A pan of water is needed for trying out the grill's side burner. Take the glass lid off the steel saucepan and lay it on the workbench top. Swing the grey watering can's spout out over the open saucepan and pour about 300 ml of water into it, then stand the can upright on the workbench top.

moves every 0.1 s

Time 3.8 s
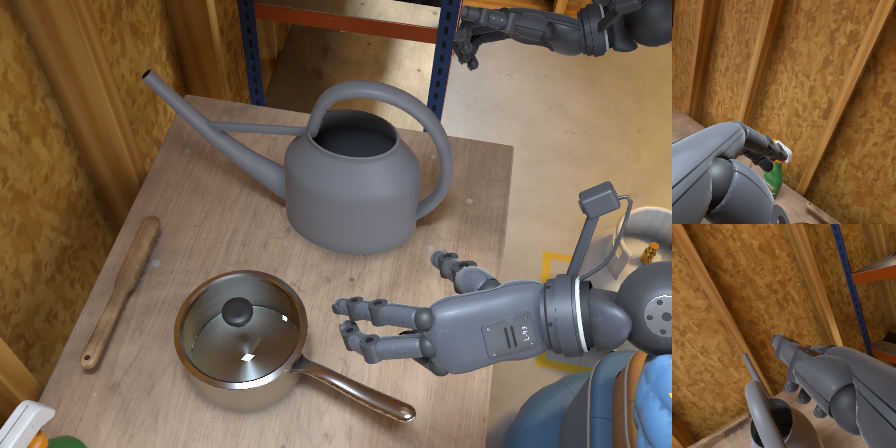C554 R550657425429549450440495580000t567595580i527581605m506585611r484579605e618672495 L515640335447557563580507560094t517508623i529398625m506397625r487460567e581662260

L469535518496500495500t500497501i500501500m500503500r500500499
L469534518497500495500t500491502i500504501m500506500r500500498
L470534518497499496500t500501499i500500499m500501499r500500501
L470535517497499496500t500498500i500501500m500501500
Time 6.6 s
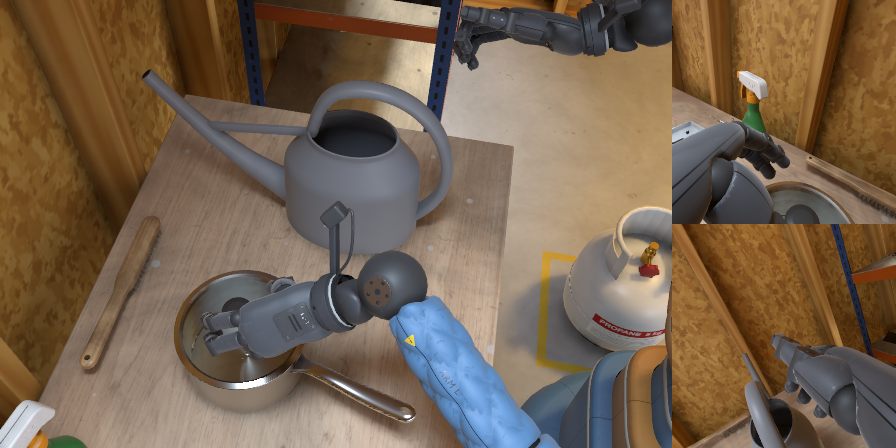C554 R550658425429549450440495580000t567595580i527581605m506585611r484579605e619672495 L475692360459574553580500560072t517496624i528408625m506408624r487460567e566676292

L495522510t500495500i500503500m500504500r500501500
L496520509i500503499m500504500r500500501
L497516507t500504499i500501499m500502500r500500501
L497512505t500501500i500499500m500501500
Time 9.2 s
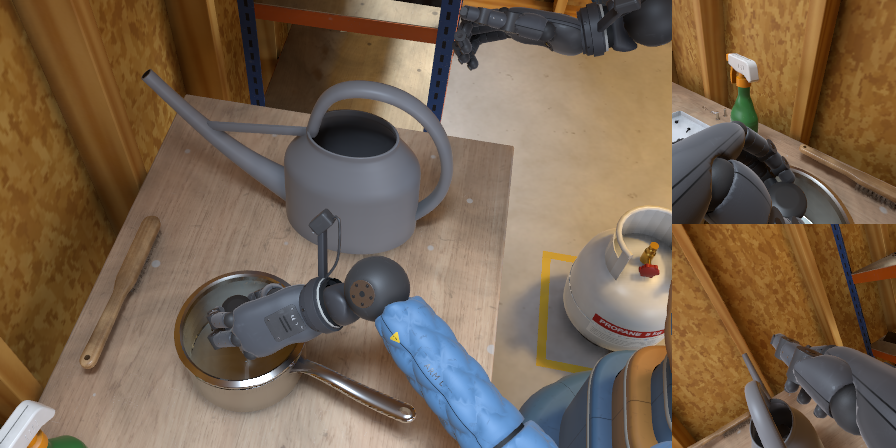C554 R550658425429549450440495580000t567595580i527581605m506585611r484579605e618672495 L472701364459574553580500560031t516477623i526430624m506431624r487460562e565680297

L502474500t505464486i498520494m500518493r500500497
L502476500e497487503
L502482500r500499497e498489503
L502490499
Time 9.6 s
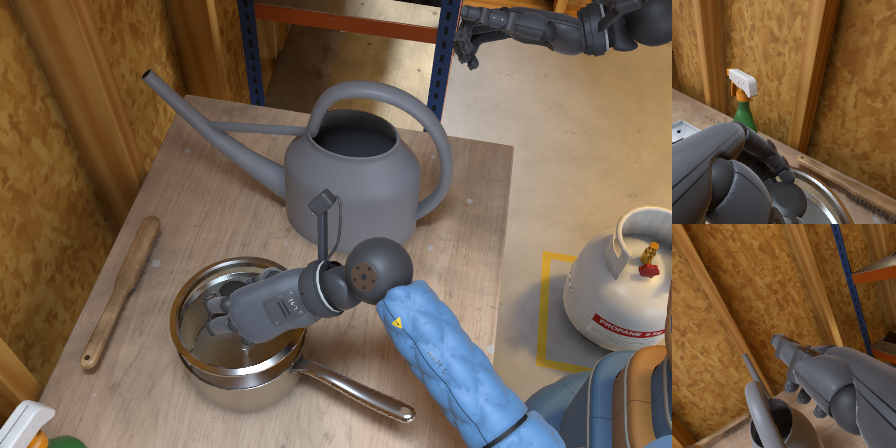C554 R550657425429549450440495580000t567595580i527581605m506585611r484579605e619672495 L472692364459574553580500560030t516477623i526430625m506431624r487459559e565676298

hold
Lt506465487r500499499
hold
L502498500
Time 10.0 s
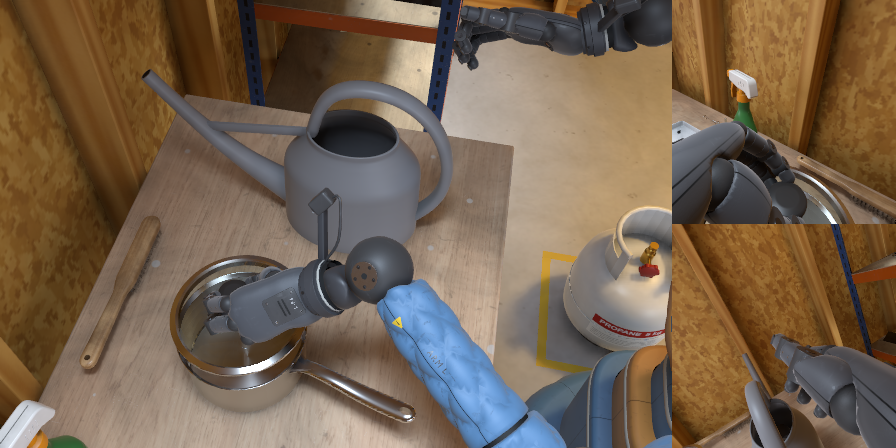C554 R550658425429549450440495580000t567595580i527581605m506585611r484579605e619672495 L472691364459574553580500560030t516477623i526430625m506431624r487458557e565675298

R502498500 L506498500
L512498501
L519498502500501500500
L526497503
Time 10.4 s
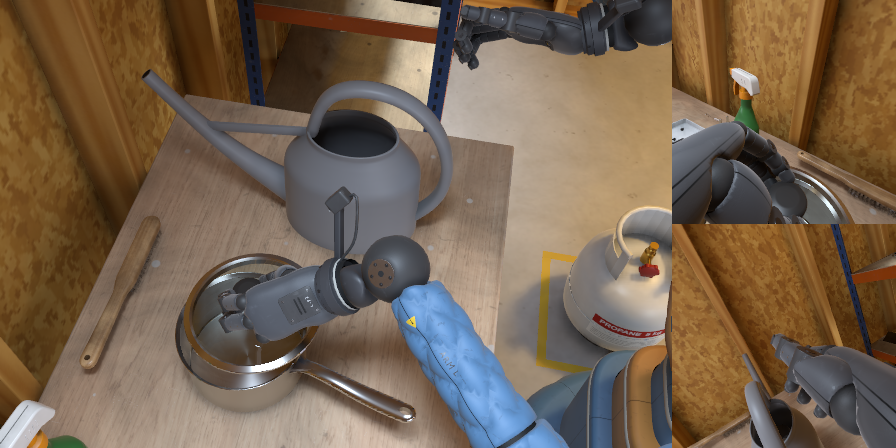C554 R550657425429549450440495580000t567595580i527581605m506585611r484579605e619672495 L478691365460574554580500560030t517477623i526430625m506431624r487458557e565676295

L534498504501501500500
L540498505501502500500e505505484
L546498506e505504485
L550498507500502500500e505505487
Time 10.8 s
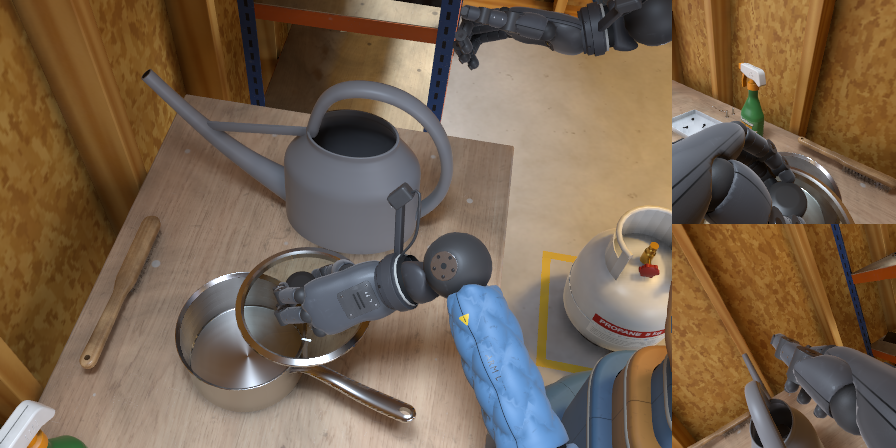C554 R550657425429549450440495580000t567595580i527581605m506585611r484579605e619672495 L496691367460573555581500558030t517477623i526430625m506431624r487458557e568679288

L552499508501502500500e505506489
L553499507501502500500e504505492
L553499507500502500500e503505495
L551501507500502500500e502505498
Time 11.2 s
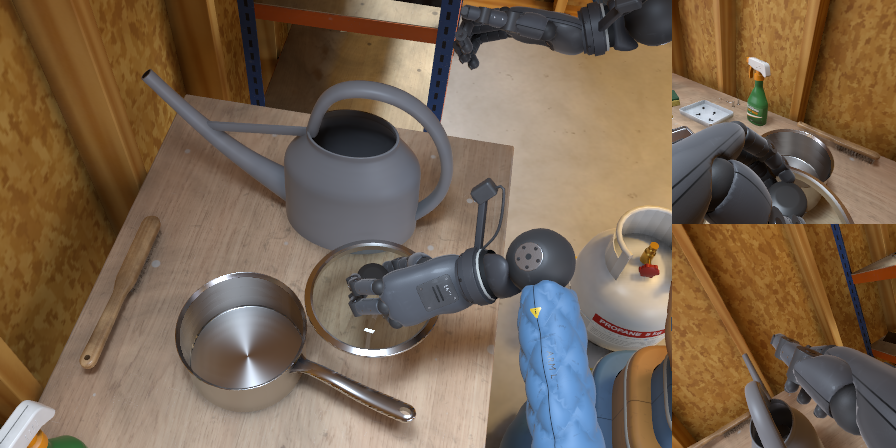C554 R550657425429549450440495580000t567595580i527581605m506585611r484579605e619672495 L518692370461572557583500556030t517477623i526430625m506431624r487458557e570681284

L547507507501502500500e502508500
L541515506500502500500e503513501
L529525504e504516500
L519533503500501500500e506518498
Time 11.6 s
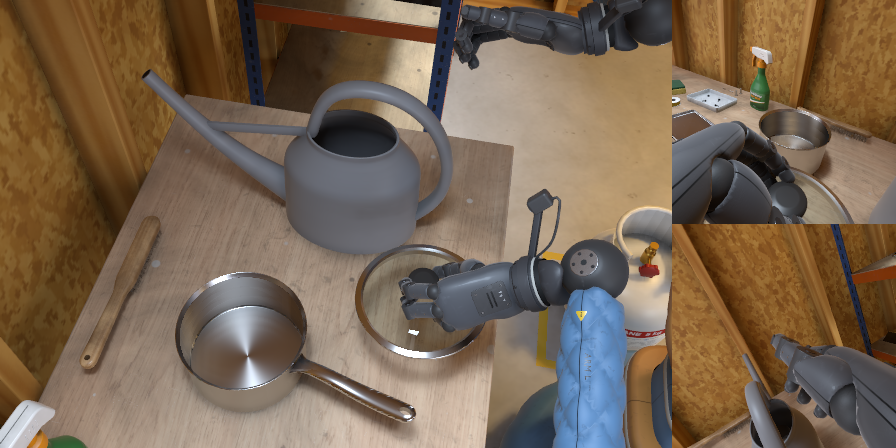C554 R550657425429549450440495580000t567595580i527581605m506585611r484579605e619672495 L533698372462572558584500554030t517477623i526430625m506431624r487458557e571686284

L510537501e508520496
L504537500e509518496
L501533500e508515497
L501527500e507513498
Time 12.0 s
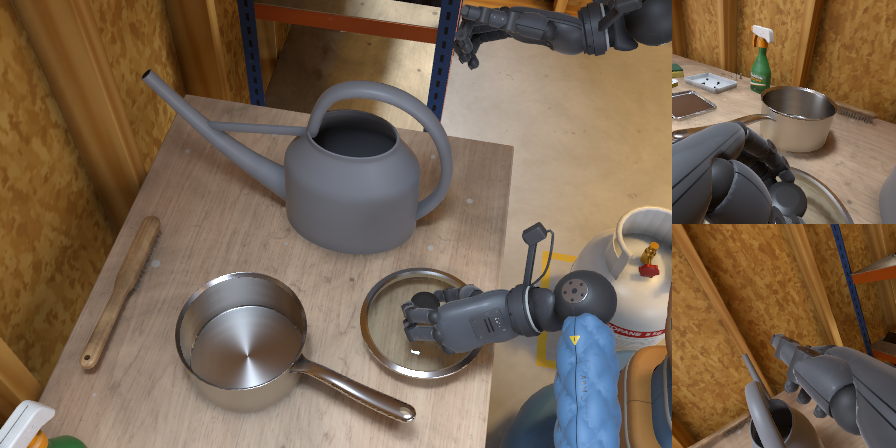C554 R550657425429549450440495580000t567595580i527581605m506585611r484579605e619672495 L535717373462572558584500554030t517477623i526430625m506431624r487458557e575694282

L501520499e505510498
L501514499e504506499
L501510499e503504499
L502507500e502504500
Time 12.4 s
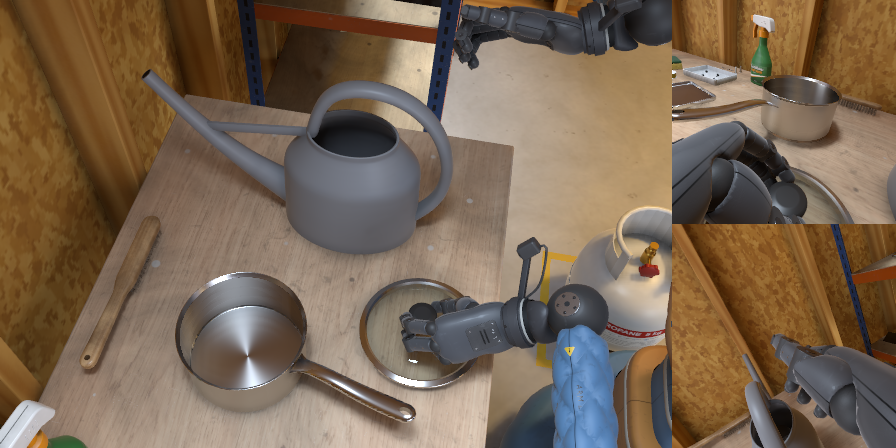C554 R550657425429549450440495580000t567595580i527581605m506585611r484579605e619672495 L535723373462572558584500554030t517477623i526430625m506431624r487458557e577698281

Le501502500
L501499500
hold
hold
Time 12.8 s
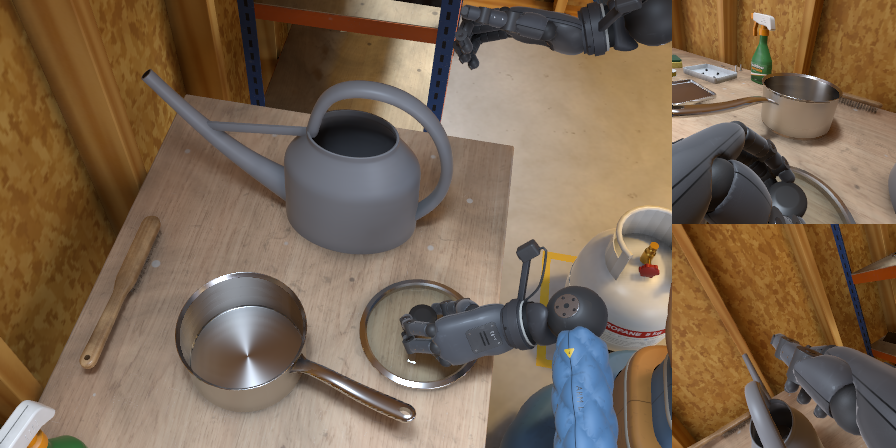C554 R550657425429549450440495580000t567595580i527581605m506585611r484579605e619672495 L535724373462572558584500554030t517477623i526430625m506431624r487458557e577698281

L501499500t504472492i499515496m500514495r500499500
Lt501490498i500505499m500505499r500499500
Lt500501500i500499500m500499500r500501500
L501498499t500501500r500501500
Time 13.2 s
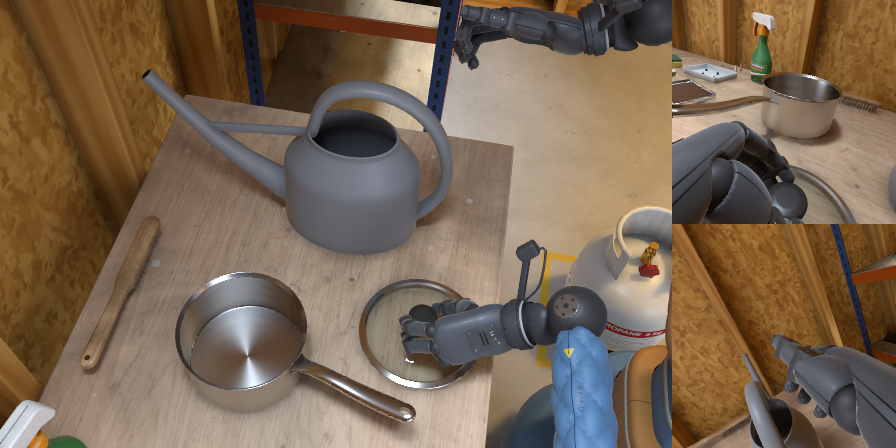C554 R550657425429549450440495580000t567595580i527581605m506585611r484579605e619672495 L535724373462572558584500554034t516479624i526429625m506430625r487458557e577698282

Lt500501500i500498500m500498500
Lt500501500i500498500m500498500
Lt501505499i501494500m500495499r500500502
Lt501510499i501490500m500489499r500501505
Lt501511500i501490500m500488500r500501505
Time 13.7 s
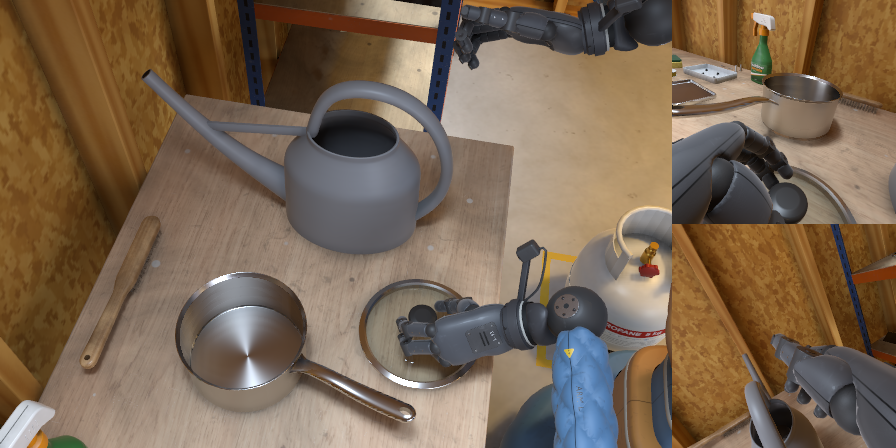C554 R550657425429549450440495580000t567595580i527581605m506585611r484579605e619672495 L535724373462572558584500554050t517487623i527420625m506421624r487459560e577698281

Lt500506500m500492500r500501506
Li500498500m500498500r500501505
hold
Lr500500502
hold
Lr500500501
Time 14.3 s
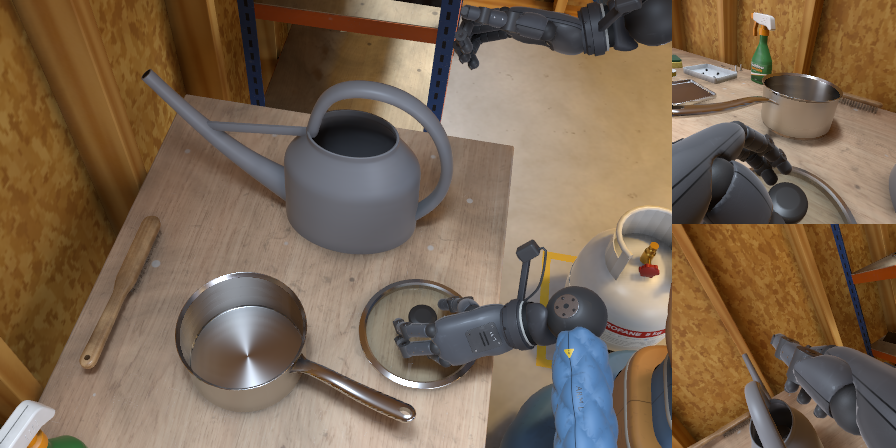C554 R550657425429549450440495580000t567595580i527581605m506585611r484579605e619672495 L535724373462572558584500554058t517491623i527417625m506417624r487460566e577698281

hold
hold
R500500500498500500500 L502494499i500499500m500499500
R499502501496500500500 L502487498t500501500i500498500m500498500
R498504503494499499500 L503479497
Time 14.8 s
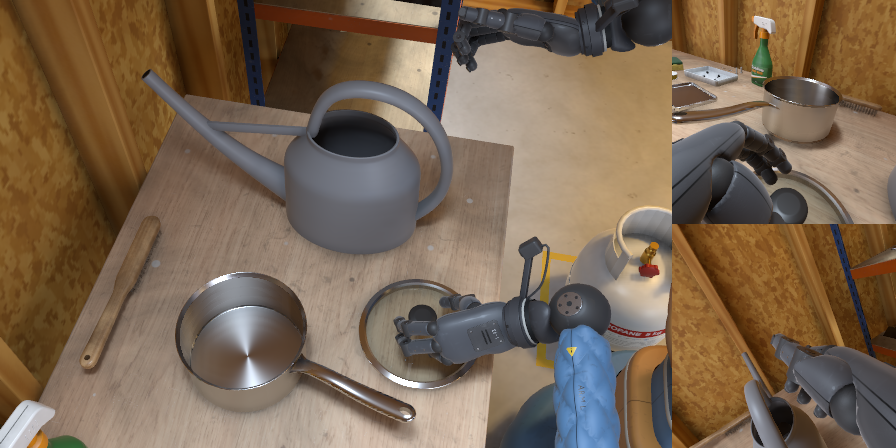C554 R550658426429547447440498580000t567595580i527581605m506585611r484579605e619673495 L535721372462572558584500554059t517491623i527415625m506415624r487460567e577697281

R497506505492499499500 L504472496t500502500i500498500m500498500
R496509506490499499500 L504464494i500498500m500498500e493482497
R495510507487499498500 L503457491t500502500e492477495
R493512508485499498500 L498455485500501500500t500503500i500498500m500497500e496476489
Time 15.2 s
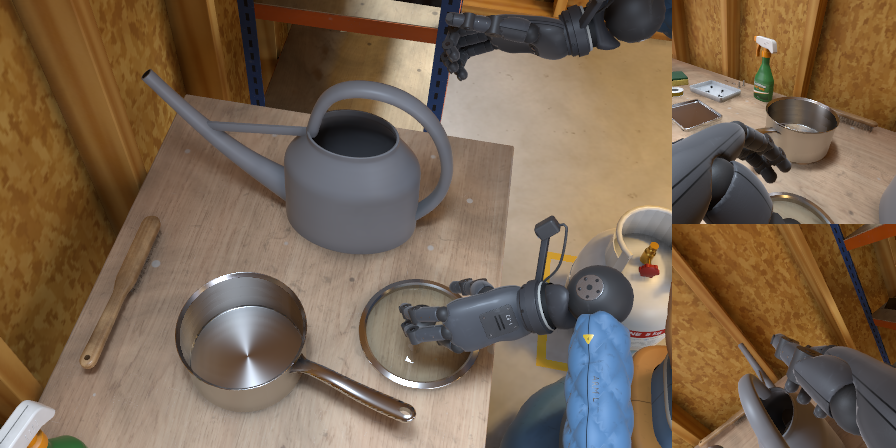C554 R547662428431539439439514578000t567595580i527581605m506585611r484579605e624679498 L536705369463572558584500554063t517493623i527413625m506413624r487460567e574690280

R493513507484498498500 L490457479500502500500m500498500e501476481
R493513507484498498500 L480467472500503500500t500503500i500498500m500498500e509478473
R493514508484499497500 L472478466499503499500i500498500
R493514508484499497500 L467487463499503500500i500498500m500498500
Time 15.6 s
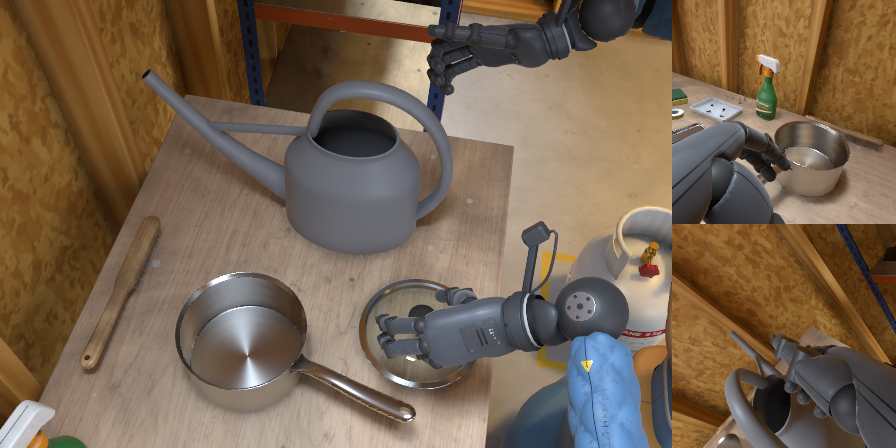C554 R543669432434525429438534570000t567595580i527581605m506585611r484579605e631686500 L526692356466573559586500550068t517496623i527411625m506411624r487460567e577681269

R492513508484498498500 L465494464500504500500
R493513507485498498500 L465497464500504500500i500499500
R494512507486499498500 L465497464499504500500t500501500i500499500m500499500
R495510505489499498500 L464497464499504500500e511492486
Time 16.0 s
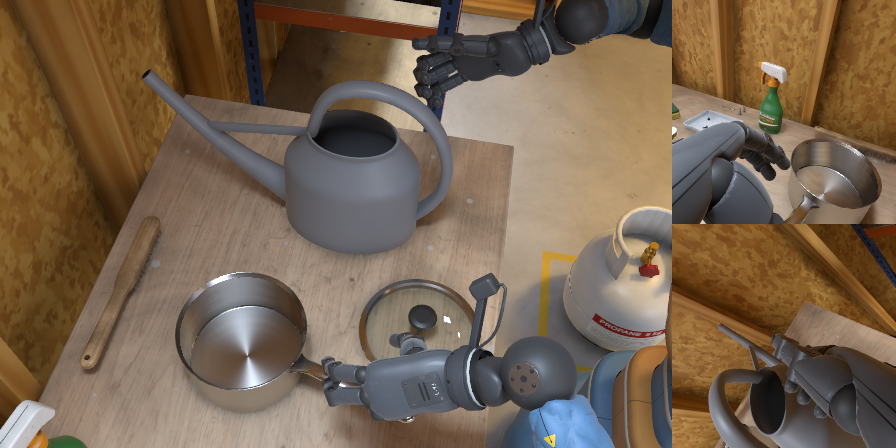C554 R540674435436511424437551559000t567595580i527581605m506585611r484579605e637693501 L510692341470574561590500544070t517496623i528410625m506410624r487460567e585678258

R496508504491499499500 L464498464500503500500t500501500e508492490
R498505503493500499500 L466497465500503500500
R500503503496500499500 L469497468499503500500t500501500i500499500m500499500
R500500501498500500500 L474497473499503500500
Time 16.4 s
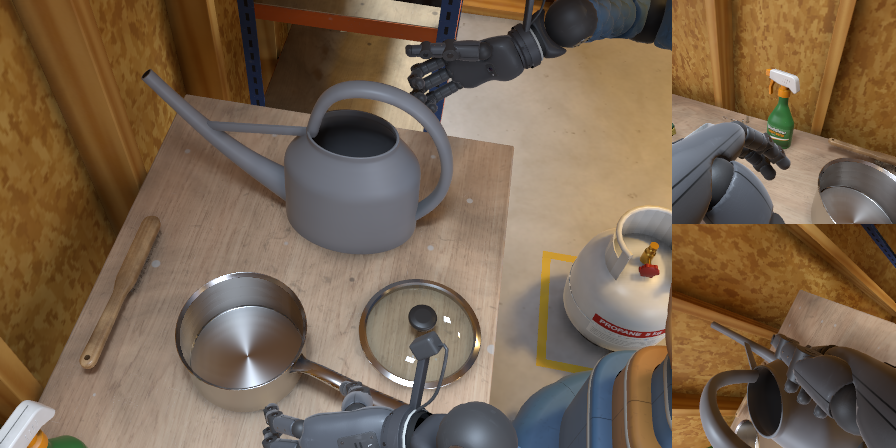C554 R539676436437505423438556554000t567595580i527581605m506585611r484579605e639695502 L496691328473574562592499540071t517497623i528410625m506409624r487460567e587675255

L479498479
L485498485500501501500
L491497490500501501500
R502499500
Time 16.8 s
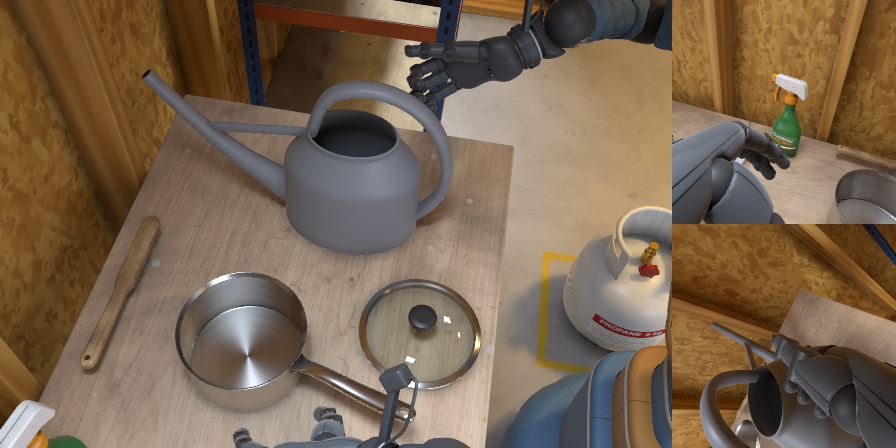C554 R539676436437504423438557554000t567595580i527581605m506585611r484579605e639695501 L488691320475574562593500538072t517497623i528409625m506409624r487460567e587675255

L500498499
hold
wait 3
R502498500 L502499501
L502499502
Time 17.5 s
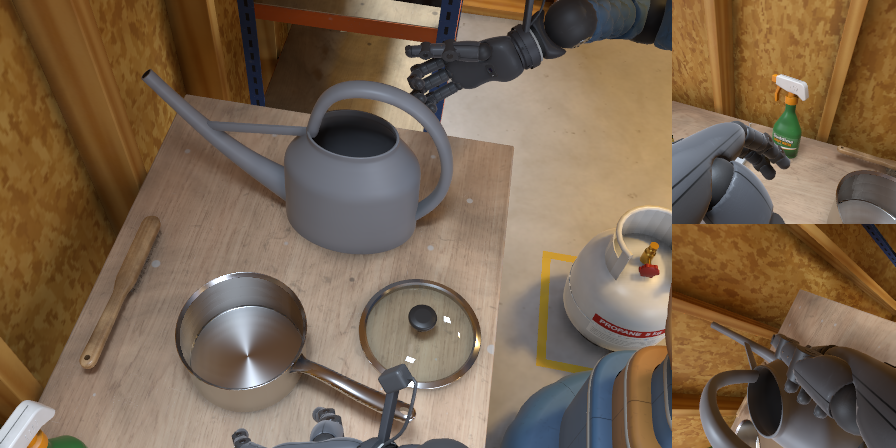C554 R539676435437504423438557554000t567595580i527581605m506585611r484579605e639695501 L488691320475574562593500538072t517497623i528409625m506409624r487460567e587675255

R502498501
R502498501
hold
hold
R500498496e495498499
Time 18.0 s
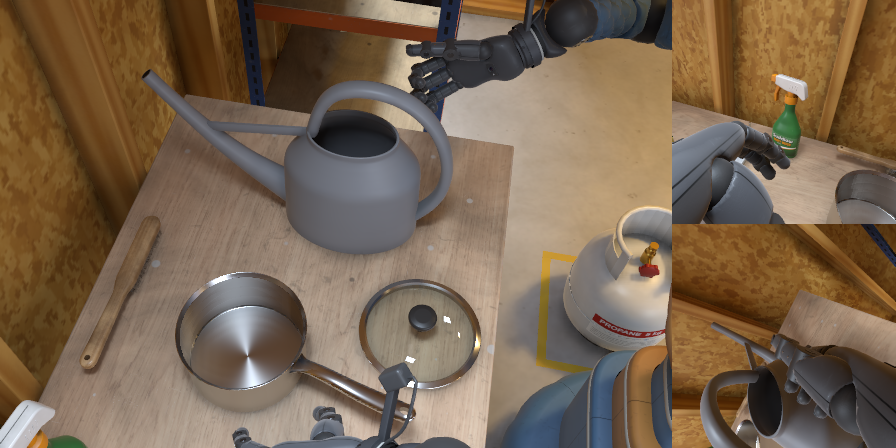C554 R539676436437504423438557554000t567595580i527581605m506585611r484579605e640695502 L489691321475574562593500538072t517497623i528409625m506409624r487460567e586675256

R498497491
R496496485
R495495479
R493493474
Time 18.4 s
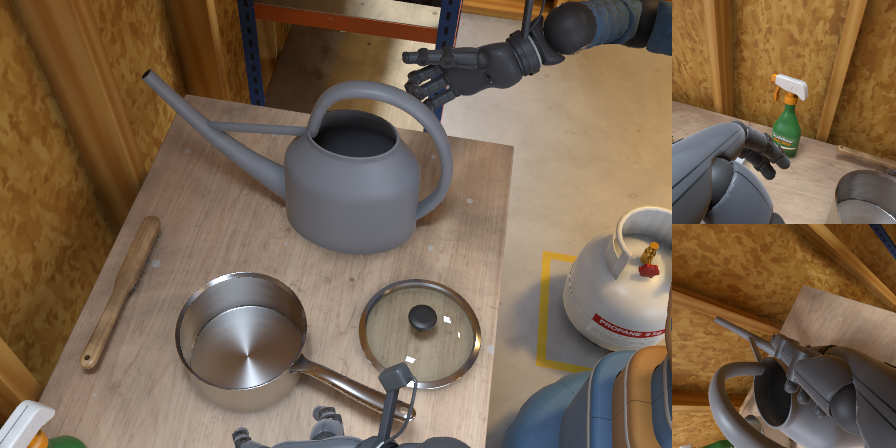C554 R537675429437504423438557554000t567595580i527581605m506585611r484579605e633696498 L488691321475574562593500538072t517497623i528409625m506409624r487460567e586675256

R491492471
R492493472
R495493474e478499482
R496494480e483497486
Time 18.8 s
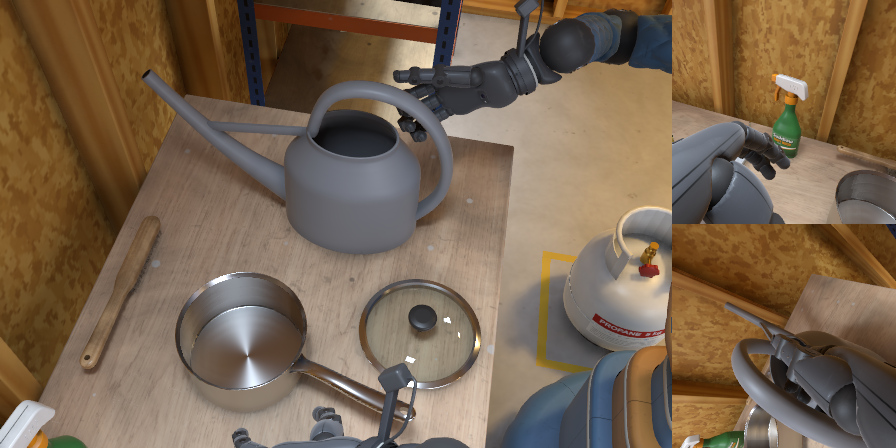C554 R533672417437504423438557554000t567595580i527581605m506585611r484579605e623697490 L488691321475574562593500538072t517497623i528409625m506409624r487460567e586675256

R496495485
R497496488
R498497491
R499498496
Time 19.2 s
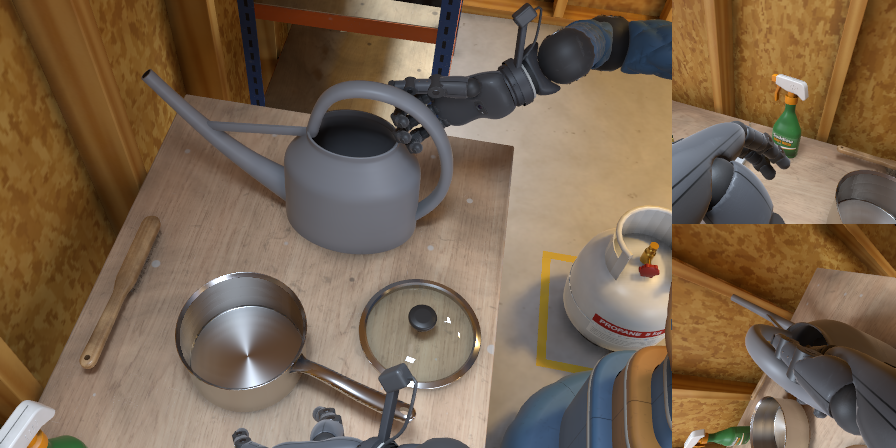C554 R531671412437504423438557554000t567595580i527581605m506585611r484579605e618696485 L488691320475574562593500538072t517497623i528409625m506409624r487460567e587675255

Rt499500500
hold
Rt500499500i499492497m500492496r501492496
Ri499487493m500486493r501487493
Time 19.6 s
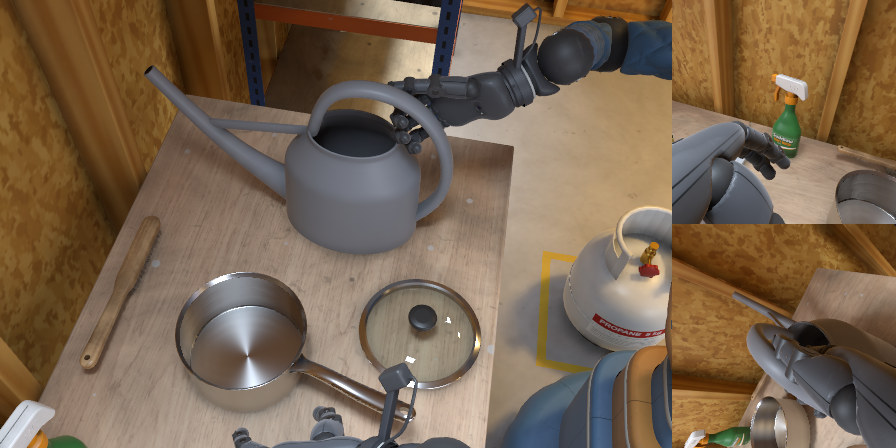C554 R531671412436504423438557554000t566596579i527579604m506583610r484577605e617696485 L488691321475574562593500538072t517497623i528409625m506409624r487460567e587675255

Ri499487493m500486492r501487492
Rt501500500i499489492m500487491r501488491
Ri500502501m500489490r501490490
R503498499m500490490r501491490
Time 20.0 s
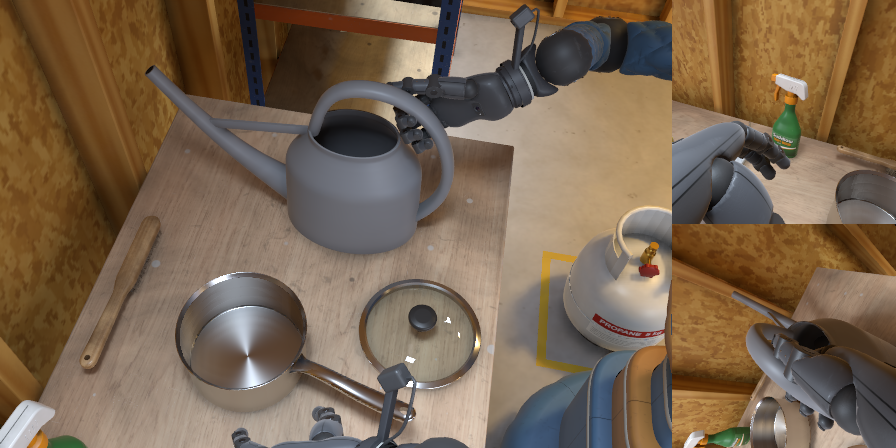C554 R530671412436504423438557554000t567595579i526568598m506565598r486560593e618696485 L488691321475574562593500538072t517497623i528409625m506409624r487460567e586675255

Rm500492489r500493489
Ri500498499m500499499r500495492
Rm500499498r500499499
Ri500496497m500498498r500499498
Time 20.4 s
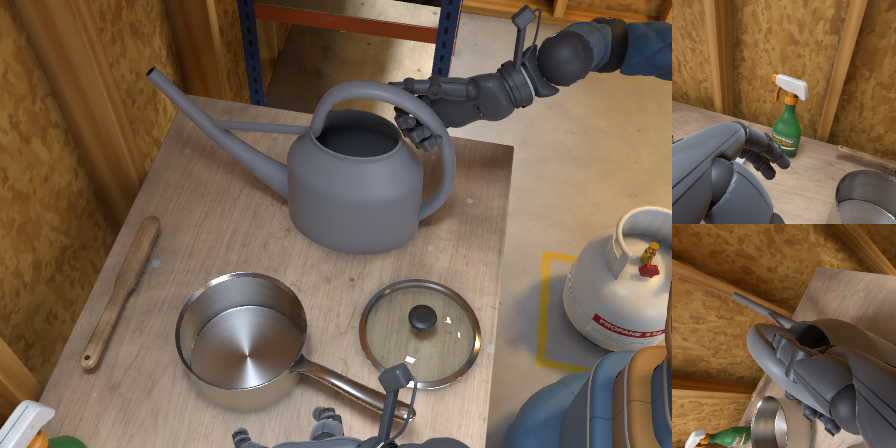C554 R531671411436504423438557554000t566596579i526570599m506559593r486554585e618697485 L488691321475574562593500538072t517497623i528409625m506409624r487460567e587675255

Ri500495497r500498497
Ri500494496m500497496
Ri500494496m500497495r500498496
Ri500495495r500498496
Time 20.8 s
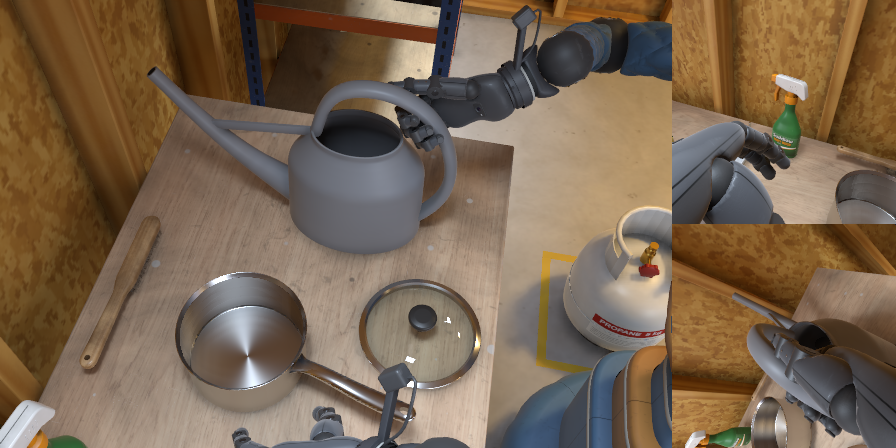C554 R531671412436504423438557554000t567596579i526565596m506556590r486553583e618697485 L488691321475574562593500538072t517497623i528409625m506409624r487460567e587675255

Rm500497496
Ri500496497m500498496r500498497
Ri500496497m500498496r500499497
Rm500498496r500499497
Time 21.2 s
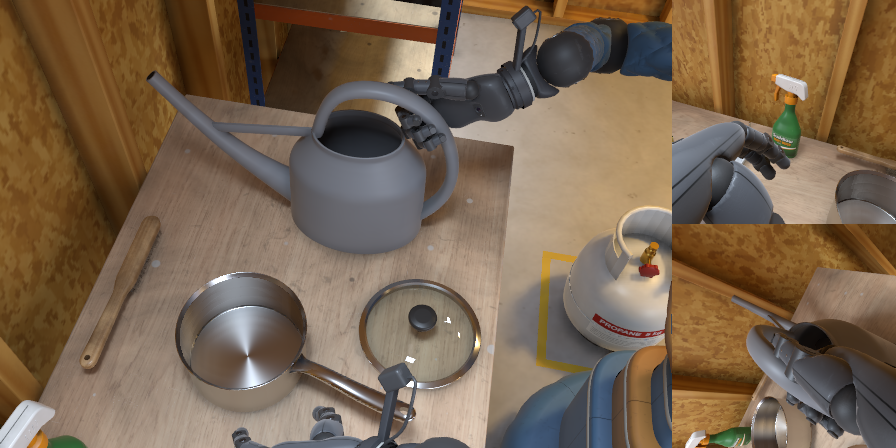C554 R531672411436503423438557554000t567595579i526563594m506554587r486551580e618697485 L488691321475574562593500538072t517497623i528409625m506409624r487460567e587675255

R501498500502501499500i500496497m500498496r500499497
R500498501503502499500m500498496r500499497
R500499501504503499500i500496497m500498496r500499497
R499500501505505498500m500498496r500499497e492501490
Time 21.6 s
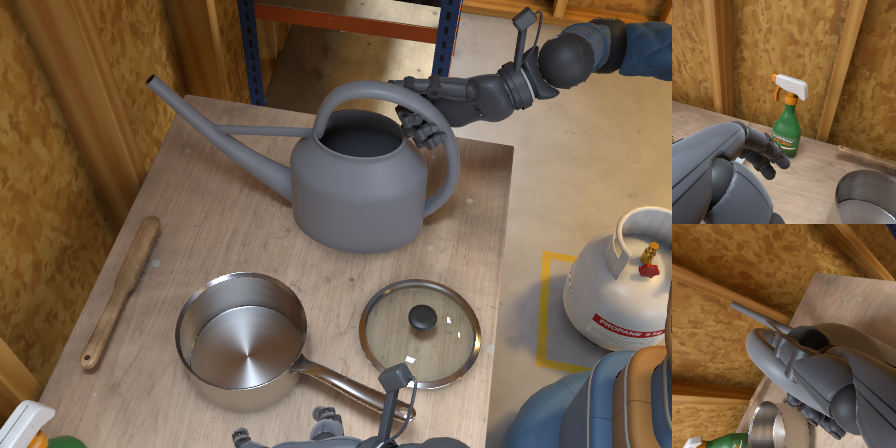C554 R530672412434506426440555558000t567595579i526561593m506552585r486549578e617696484 L488691321475574562593500538072t517497623i528409625m506409624r487460567e587675255

R497500501506507498500i500497497m500498496r500499497e490505484
R496501502507509498500i500497497m500498496r500499497e488507480
R495503503509511498500i500497497m500498496r500499497e487505478
R493505503510512497500i500497497m500499496r500499497e486499480
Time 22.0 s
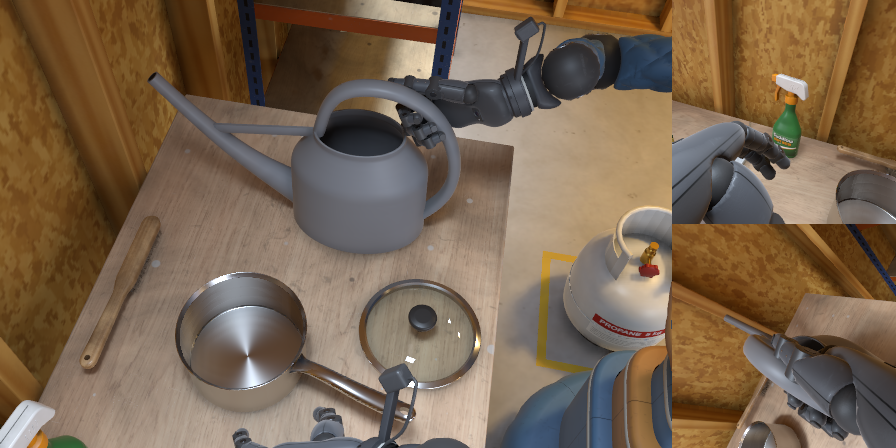C554 R528673413425515436450550571000t567595579i525557590m506548581r486547575e612699476 L489691320475574562593500538072t517497623i528409625m506409624r487460567e587675255

R492505504511513497500i500497496m500499496r500499497
R492505505510514497500m500499496r500499497
R493504504509513498500i500497496m500499496r500499497
R495502504508511498500i500498496m500499496r500499497
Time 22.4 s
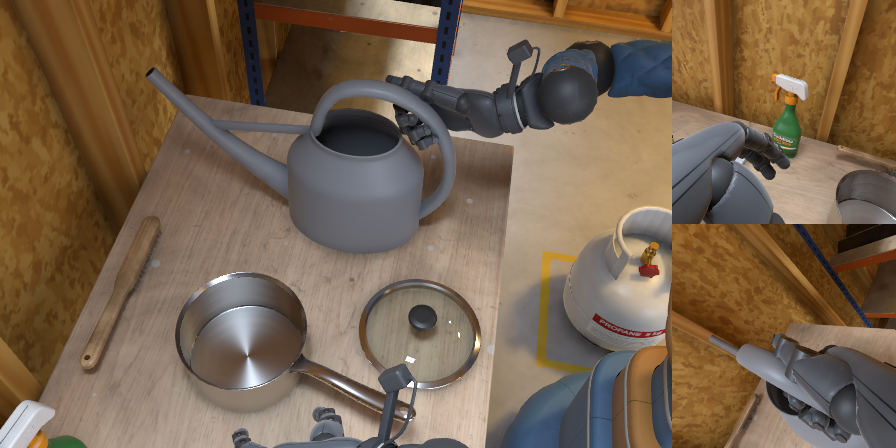C554 R524676414415526455467540585000t567595579i525554587m506545578r487545572e606696469 L488691320475574562593500538072t517497623i528409625m506409624r487460567e586675256

R497494504506508498500i500498496m500499496r500500497
R498484503504505499500i500498496m500499496r500500497
R500475501503503499500m500499496r500500497
R503470500i500498496m500499496r500500497e489479495
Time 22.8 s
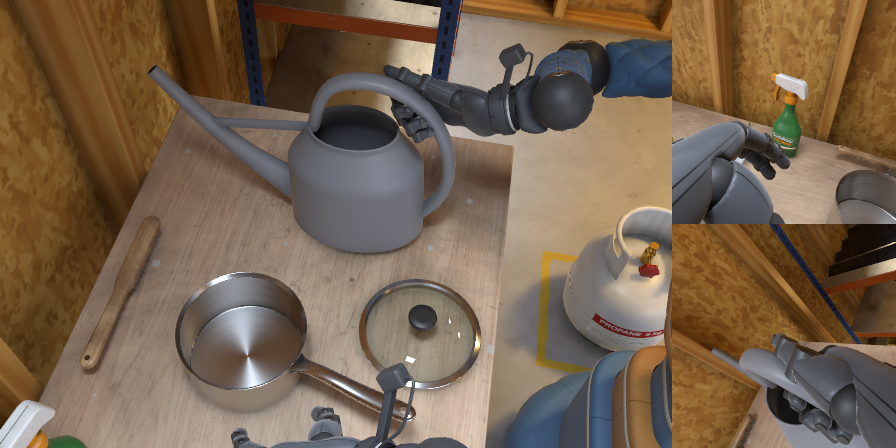C554 R522672416412530464475535590000t567595579i525553585m506543575r487543571e602691465 L488691321475574562593500538072t517497623i528409625m506409624r487460567e587675255

R504470500501501500500m500499496r500500497
R503472501t497501500m500500496r500500497
R502476501m500500496r500500497
R502481502502501502500t497502500m500500496r500500497
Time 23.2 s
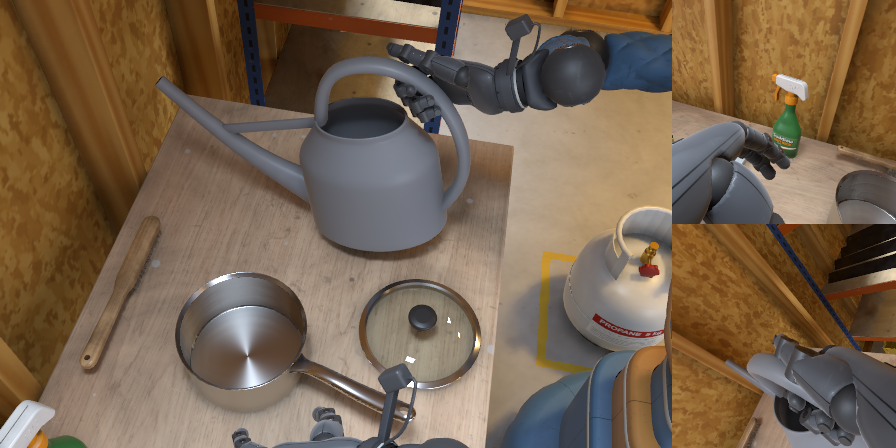C554 R522662416412531465477536591000t565596579i525553587m506542572r487542569e599685463 L488691320475574562593500538072t517497623i528409625m506409624r487460567e587675255

R503488502t496502499m500500496r500500497
Rm500500496r500500497
Rt499500500r500500497
Rt498501499m500500496r500500496
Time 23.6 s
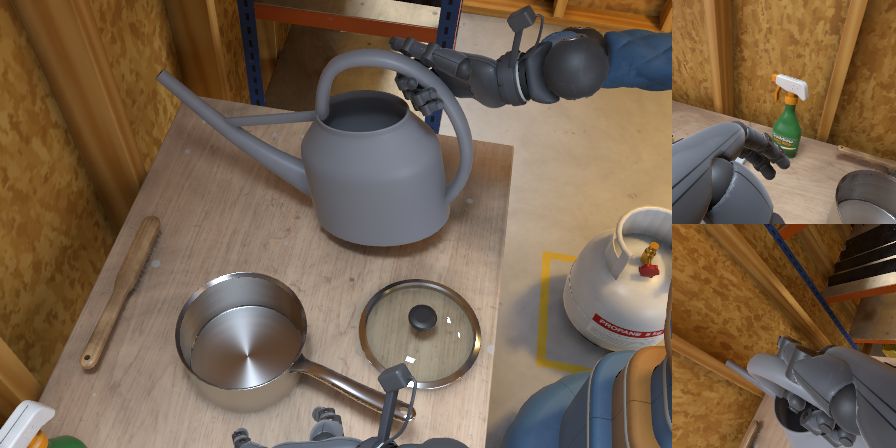C554 R522660416412532466478535591000t561598578i525553587m506542571r487541568e598683463 L488691320475574562593500538072t517497623i528409625m506409624r487460567e587675255

R502496500502499502500t497501499m500500496
R503497501502498501500
R505496502501498501500m500500496r500500496
R506495502502497501500t498500500
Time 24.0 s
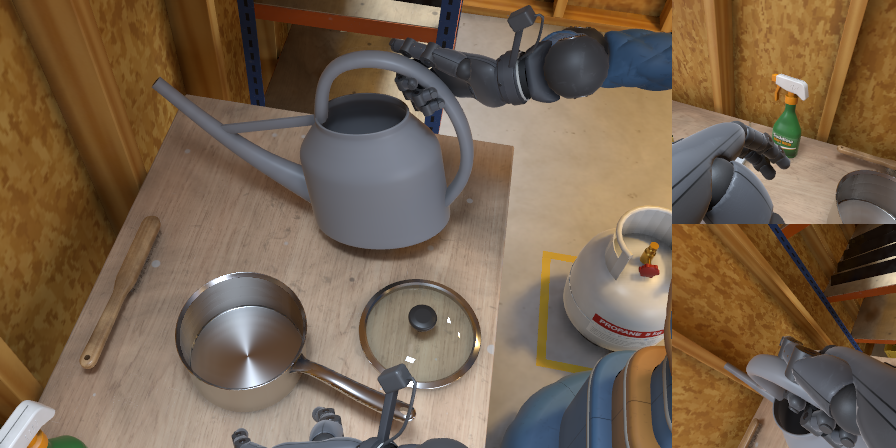C554 R523660416412532464476535590000t558599577i525552587m506541571r487540567e599684464 L488691320475574562593500538072t517497623i528409625m506409624r487460567e587675255

R507495502503495501500m500500496
R507495502502493501500
R508495503501492500500m500500496
R510494503502491500500r500500496e507500514
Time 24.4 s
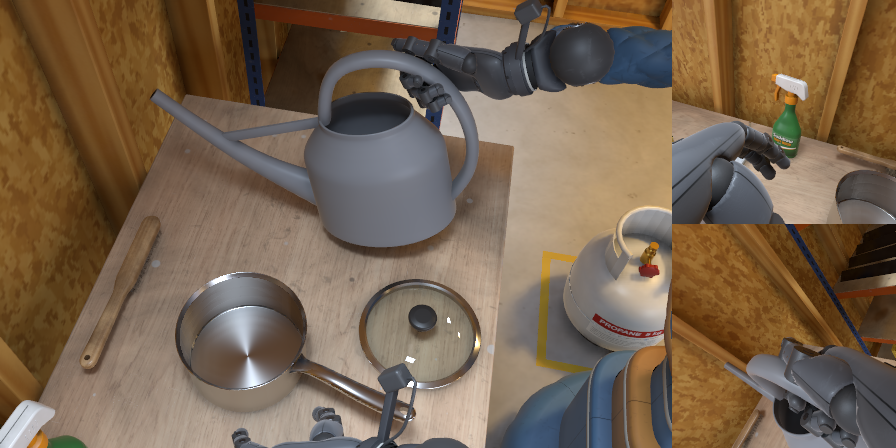C554 R525660416417534456468534588000t556599578i525552587m506541570r487539566e600685467 L488691320475574562593500538072t517497623i528409625m506409624r487460567e587675255

R511494503502490500500m500500496e508500516
R512494503502488500500i500498495e509501516
R512494504502487499500m500500496e509502515
R512493504502487499500e509501515
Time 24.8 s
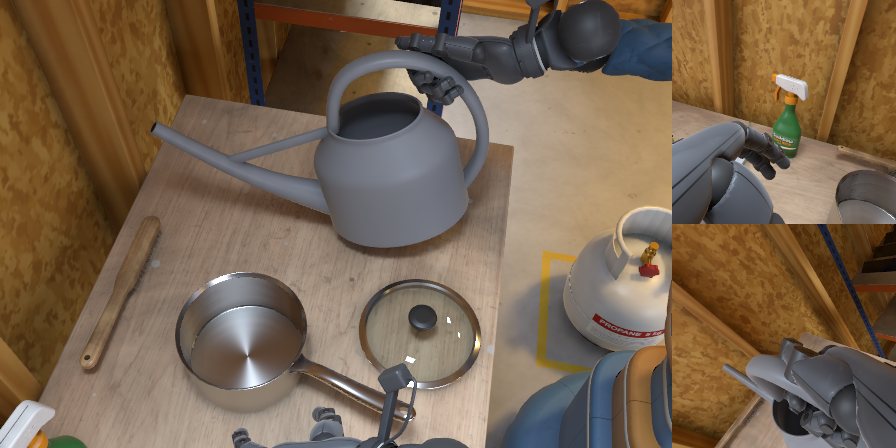C554 R529659417426536443454534582000t556599578i525552586m506540570r487539565e604685473 L488691320475574562593500538072t517497623i528409625m506409624r487460567e587675255

R512494503502487499500e508501514
R512494503501487498500m500500496e508501513
R512494504501487498500i500498495r500500496e508501512
R512493504502486499500e508500512
